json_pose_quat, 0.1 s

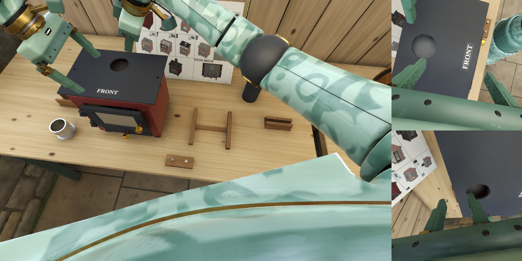R 600 49 297, 28 35 -90, -92 36 -15, 40. L 517 169 297, -13 -40 -91, -93 36 -2, 110. Base. Head -14 64. Camera 107 -15 655, 43 -11 -90, -25 -97 0
{"right": {"position": [0.600, 0.049, 0.297], "rotation": [0.219, -0.561, 0.796, 0.063], "gripper": 0.040}, "left": {"position": [0.517, 0.169, 0.297], "rotation": [0.171, 0.552, -0.805, 0.131], "gripper": 0.110}, "base": [0.000, 0.000, 0.000], "head": [-0.252, 1.110]}

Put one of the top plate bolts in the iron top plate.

{"right": {"position": [0.595, 0.035, 0.297], "rotation": [0.211, -0.569, 0.793, 0.046]}, "left": {"position": [0.504, 0.170, 0.296], "rotation": [0.157, 0.585, -0.785, 0.129], "gripper": 0.070}}
